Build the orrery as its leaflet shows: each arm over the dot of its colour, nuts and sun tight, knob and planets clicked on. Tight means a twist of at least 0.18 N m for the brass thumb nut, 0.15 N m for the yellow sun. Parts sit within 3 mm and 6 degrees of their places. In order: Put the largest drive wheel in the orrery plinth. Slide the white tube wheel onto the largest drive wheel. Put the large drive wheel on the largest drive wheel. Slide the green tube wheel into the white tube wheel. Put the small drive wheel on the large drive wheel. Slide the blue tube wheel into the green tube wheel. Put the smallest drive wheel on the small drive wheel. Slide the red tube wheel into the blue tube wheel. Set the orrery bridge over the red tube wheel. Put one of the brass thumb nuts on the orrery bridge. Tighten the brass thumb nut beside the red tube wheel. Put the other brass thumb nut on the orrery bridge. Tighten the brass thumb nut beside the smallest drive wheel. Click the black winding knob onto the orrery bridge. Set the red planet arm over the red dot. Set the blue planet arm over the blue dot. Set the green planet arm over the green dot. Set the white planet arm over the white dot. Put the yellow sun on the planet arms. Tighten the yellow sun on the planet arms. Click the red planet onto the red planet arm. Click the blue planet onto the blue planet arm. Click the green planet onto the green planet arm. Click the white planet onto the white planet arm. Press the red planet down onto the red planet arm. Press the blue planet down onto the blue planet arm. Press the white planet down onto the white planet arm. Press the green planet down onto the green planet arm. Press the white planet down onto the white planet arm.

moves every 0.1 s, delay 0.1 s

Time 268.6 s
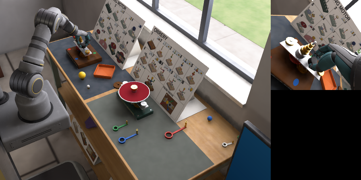C542 R429740610500600500585500553020t513523604i520556605m506555606e412656524

hold
hold
Rt501514496m499492497
hold
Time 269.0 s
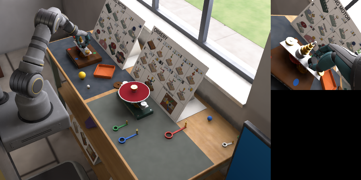C542 R429740610500600500585500553020t513522604i520555605m506555605e412656524

hold
R501496499
R501494499
R501493499
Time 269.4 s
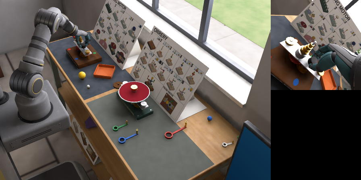C542 R429740610500600500585500553020t513523604i520556605m505555605e412656524

hold
hold
hold
hold
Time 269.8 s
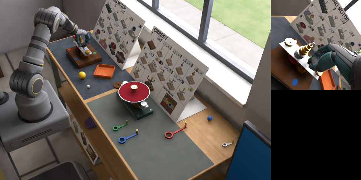C542 R429738610500600500585500553020t513523604i520556605m505555605e412655524

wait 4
R501500500
R501501500
R502503500
R501505500
R501506500t500513496i499494498
R501507499
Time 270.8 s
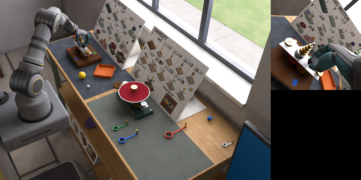C542 R429739610500600500585500553020t513523604i520556605m505555605e412656524

R501507499
R501499499t500515496
Rt500516496i499494499m500492497
hold
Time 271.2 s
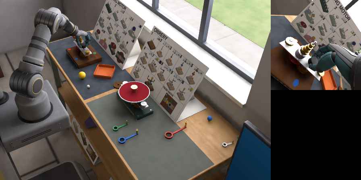C542 R429740610500600500585500553020t512522604i520555604m505555605e412656525

hold
Ri499494498
hold
hold
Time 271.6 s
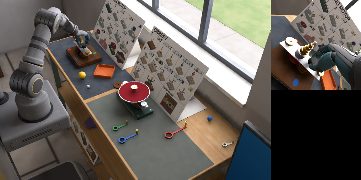C542 R429740610500600500585500553020t512522604i520555605m505555605e412656524

R501498499t501514497i499495499m500492498
R501494499
R501493499
hold
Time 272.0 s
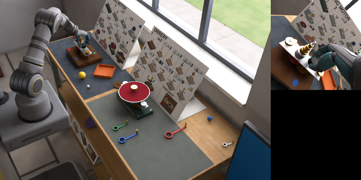C542 R429740610500600500585500553020t512522605i520555605m506555606e412656524

hold
hold
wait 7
R501501500
R501503500t502514496m499491496
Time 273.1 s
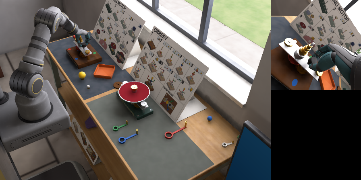C542 R429738610500600500585500553020t512523605i520555605m506556606e412655524

R501506499
R501507499
R501508499
hold
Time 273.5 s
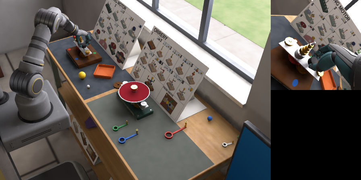C542 R429740610500600500585500553020t513522605i520555605m505555606e412656524

hold
hold
R501504499
R501508499t501520493i499491497m500490496
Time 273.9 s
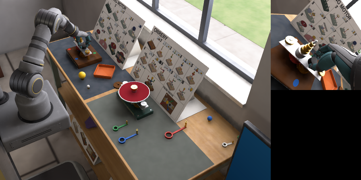C542 R429741610500600500585500553020t513522605i520555605m505555605e412657525

R501512499t502522492i499490497m500489495
R501513500t502522492m500488495
R500513499t502524491
R500511499t502526490i499490496m499487495
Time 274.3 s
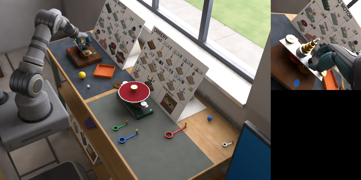C542 R429743610500600501585499553019t513523604i520554605m506554605e412657526

R500505499t503527490i499490497
R501499500
R501498499
hold
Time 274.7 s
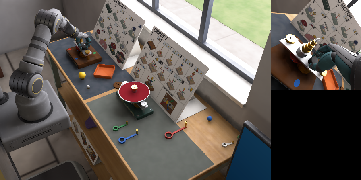C542 R429743610500600500585500553019t513523604i520554604m505554605e412657526

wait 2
R501500500t502520493i498492497m500490496
Rt501507498i499497499m500496499
Rt500499500i500501500m500501500
Rt500499500
Rt500499500i500502500m500502500
Rt500499500i500503500m500503500
Rt500495500i500506500m500506500
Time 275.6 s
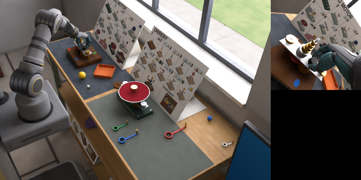C542 R429743610500600500585500553023t512520604i520556605m505556605e412657525

hold
Rt500497500
hold
Rt501501500
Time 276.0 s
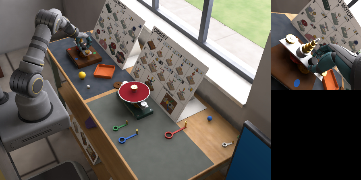C542 R429743610500600500585500553033t513517604i520562605m505562605e412657525

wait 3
R501489499
R502479496500501500500t500497500i500503501m501503500
R507466486500504500500t500493500i500507501m501507500
R512459473500507500500
R520460458500512500500m500504500
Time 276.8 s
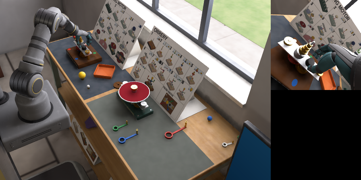C542 R430738609500600500585500552038t513514604i520565606m506565605e412655523

R525466448500514500500
R529475441500517500500
R532481438499518500500
R533486436499519501500
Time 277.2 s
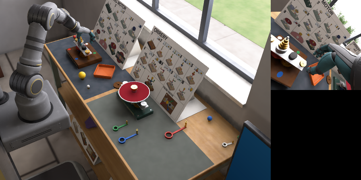C542 R436727595500600501592499540046t513510604i520568606m506569605e410644512

R535489436499519501500
R536492436499519501500
R537494436499519500500
R537496436499519500500
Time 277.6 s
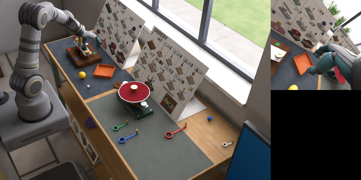C542 R447723575500600501598500521046t513510604i520569606m506569605e408637500

R538497437500519500500
R539499438500519500500
R540500439500519500500
R540502439499519500500
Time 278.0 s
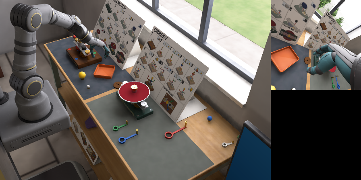C542 R459722555500600501600500500046t513510604i520569606m506569605e404634491

R541503440499519500500
R542504440499519500500
R543505441499519500500
R543505442500518500500
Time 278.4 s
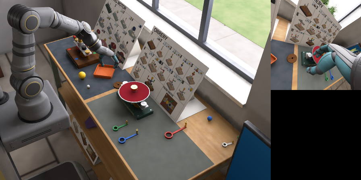C542 R472723536500600500598500479046t513510604i520569606m506569605e404633487

R544507443500518500500
R545508443500518500500
R546509444499519499500
R546510444499519499500
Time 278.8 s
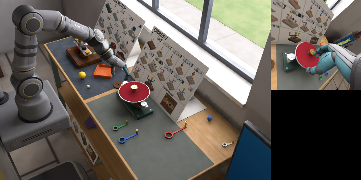C542 R486725518499600501592501460046t513510604i520569606m506569605e409634487

R546511445499519499500
R547513446500518500500e535514500
R547514447500518500500e539517499
R548516448500518500500
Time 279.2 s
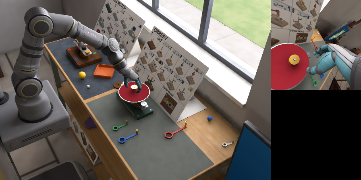C542 R500728500500600500582500442046t513510604i520569606m506569605e418637488

R548518449500518499500
R549520451500518499500
R549522452500517499500
R548525453500517499500
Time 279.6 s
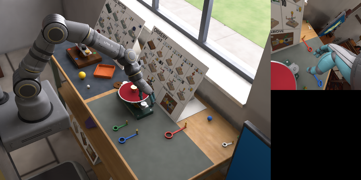C542 R516734484499600500568501427046t513510604i520569606m506569605e431644487

R547529455500516499500
R544535459500515499500
R539540465500513499500
R529539475500510499500
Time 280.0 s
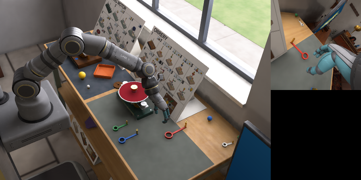C542 R531742469499600500554501416046t513510604i520569606m506569605e446658485

R518535485
R509523493
hold
hold
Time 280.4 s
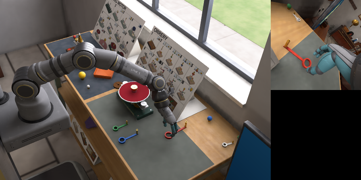C542 R538754463500600501546501411046t513510604i520569606m506569605e454671483

hold
R500500501
hold
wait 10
R500507501
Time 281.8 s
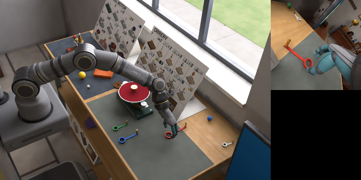C542 R539755463500600501546500411046t513510604i520569606m506569605e454672483

R500514501
R500519501
R500518500
R499512500
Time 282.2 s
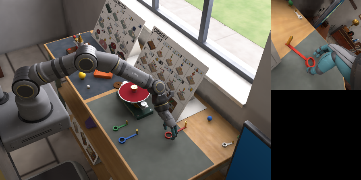C542 R539759463500600501546500411046t513510604i520569606m506569605e455674484

hold
R500502500
hold
Rt500504500i500497500m500497500
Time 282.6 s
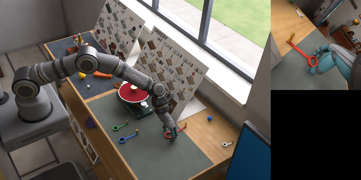C542 R538761463500600500546500411046t513510604i520569606m506569605e456675484

Rt500506500i500495500m500495500
Rm500495500
Rt500505500i500494500m500495500
Rt500504500i500493500m500495500
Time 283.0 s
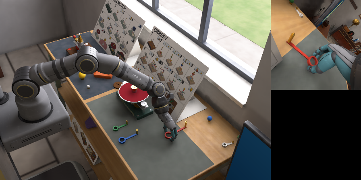C542 R539762463500600501546500411036t513515604i520564606m506564605e456676484

Rt500504500i500493500m500495500
Rt500499500i500498500m500495500
Rt500503499i499497499m500499499
Rt500509498i499495498m500497498
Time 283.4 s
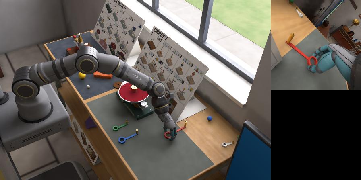C542 R539762463500600501546500411031t513515605i520559606m506560606e456676484

Rt501515497i499493498m500496498
Rt501515497m500495498
Ri499493499
Rm499494499
Ri499492498
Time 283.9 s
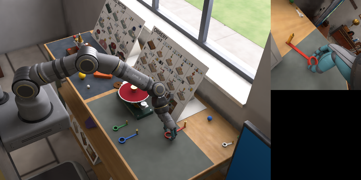C542 R539762463500600501546500411029t513518604i520559605m506560605e456676484

hold
hold
R500489500
R499477500e496486496
